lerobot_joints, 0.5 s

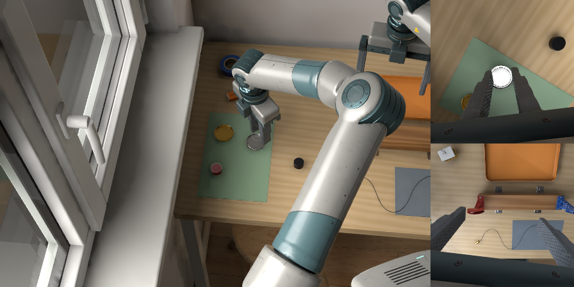R joints 111 -7 -98 46 -68 97 -127, 696 91 217, 0 0 -100, 0 -100 0, 128. L joints 118 -19 127 100 69 63 71, 610 373 43, 3 -5 -100, -67 -74 2, 33. Torso joints 543. Camera -337 124 1523, 51 20 -84, 27 -96 -7
{"right_j1.pos": 111.1, "right_j2.pos": -6.9, "right_j3.pos": -98.1, "right_j4.pos": 45.9, "right_j5.pos": -67.8, "right_j6.pos": 97.0, "right_j7.pos": -127.3, "right_grip.pos": 100, "left_j1.pos": 118.1, "left_j2.pos": -19.0, "left_j3.pos": 127.4, "left_j4.pos": 100.0, "left_j5.pos": 68.9, "left_j6.pos": 62.8, "left_j7.pos": 70.8, "left_grip.pos": 26, "t1.pos": 543.3}

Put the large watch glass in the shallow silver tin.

{"right_j1.pos": 111.1, "right_j2.pos": -6.9, "right_j3.pos": -98.1, "right_j4.pos": 45.9, "right_j5.pos": -67.8, "right_j6.pos": 97.0, "right_j7.pos": -127.3, "right_grip.pos": 100, "left_j1.pos": 115.6, "left_j2.pos": -20.3, "left_j3.pos": 125.7, "left_j4.pos": 98.1, "left_j5.pos": 67.3, "left_j6.pos": 62.6, "left_j7.pos": 76.4, "left_grip.pos": 24, "t1.pos": 543.4}
